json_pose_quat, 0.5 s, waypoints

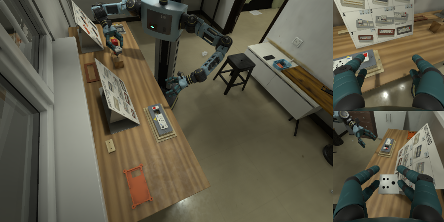R 461 -141 302, 41 72 -56, 87 -50 0, 36, tips 19 -26 131, 19 26 131, -19 28 131, -19 -27 131. L 512 257 155, 36 -76 -54, -91 -42 -1, 99, tips 19 58 131, 19 -58 131, -19 -58 131, -19 58 131. Base. Camera 1227 466 933, -56 -16 -81, -38 92 9
{"right": {"position": [0.461, -0.141, 0.302], "rotation": [0.237, -0.764, -0.440, -0.408], "gripper": 0.036, "thumb": [0.019, -0.026, 0.131], "index": [0.019, 0.026, 0.131], "middle": [-0.019, 0.028, 0.131], "ring": [-0.019, -0.027, 0.131]}, "left": {"position": [0.512, 0.257, 0.155], "rotation": [0.256, 0.740, -0.472, 0.407], "gripper": 0.099, "thumb": [0.019, 0.058, 0.131], "index": [0.019, -0.058, 0.131], "middle": [-0.019, -0.058, 0.131], "ring": [-0.019, 0.058, 0.131]}, "base": [0.000, 0.000, 0.000]}

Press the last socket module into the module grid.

{"right": {"position": [0.468, -0.134, 0.301], "rotation": [0.236, -0.766, -0.441, -0.404], "gripper": 0.037, "thumb": [0.019, -0.027, 0.131], "index": [0.019, 0.027, 0.132], "middle": [-0.019, 0.003, 0.123], "ring": [-0.019, -0.002, 0.123]}, "left": {"position": [0.517, 0.263, 0.150], "rotation": [0.259, 0.740, -0.470, 0.406], "middle": [-0.019, -0.059, 0.131], "ring": [-0.019, 0.059, 0.131]}, "base": [0.071, 0.073, -0.002]}
